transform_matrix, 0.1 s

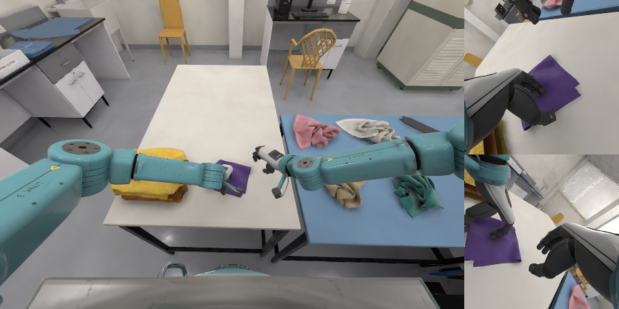R 480 -108 922, 30 11 -95, 80 51 31, 36, tips 15 21 124, 21 72 125, 4 72 125. L 444 25 827, -10 2 -99, -97 23 10, 49, tips 15 -15 124, 21 -79 125, 4 -79 125. Base. Head 0 52. Camera 116 0 1447, 62 0 -79, 0 -100 0
right matrix: -0.521 0.800 0.297 0.480 0.851 0.514 0.107 -0.108 -0.067 0.308 -0.949 0.922; gripper: 0.036; thumb: 0.015 0.021 0.124; index: 0.021 0.072 0.125; middle: 0.004 0.072 0.125
left matrix: -0.233 -0.967 -0.100 0.444 -0.973 0.231 0.025 0.025 -0.001 0.103 -0.995 0.827; gripper: 0.049; thumb: 0.015 -0.015 0.124; index: 0.021 -0.079 0.125; middle: 0.004 -0.079 0.125
base: 0.000 0.000 0.000
head: 0.000 0.906

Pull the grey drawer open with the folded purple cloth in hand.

right index: 0.021 0.073 0.125
left matrix: -0.233 -0.967 -0.100 0.444 -0.972 0.232 0.025 0.025 -0.001 0.103 -0.995 0.825; gripper: 0.050; thumb: 0.015 -0.014 0.124
head: -0.002 0.906
